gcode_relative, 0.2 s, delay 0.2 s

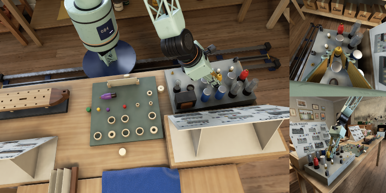R 934 70 108, 33 48 -81, 83 -56 1, 29. Base. Camera 1109 -458 880, -39 27 -88, 68 73 -8

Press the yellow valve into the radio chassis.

G91 G1 X-0.1 Y-0.2 Z-1.8 A0.0 B0.0 C0.0 S0.5
